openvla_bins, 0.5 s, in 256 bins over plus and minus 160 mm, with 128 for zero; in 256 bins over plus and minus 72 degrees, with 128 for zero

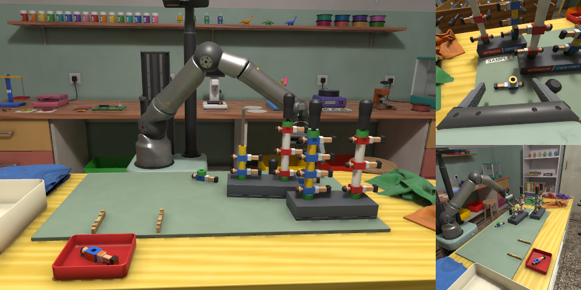R 272 44 1042, -5 77 -64, -100 -2 4, 103. Base. Camera 393, 1 -96 -27

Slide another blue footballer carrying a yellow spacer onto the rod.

127 146 123 128 128 128 238 128 128 128
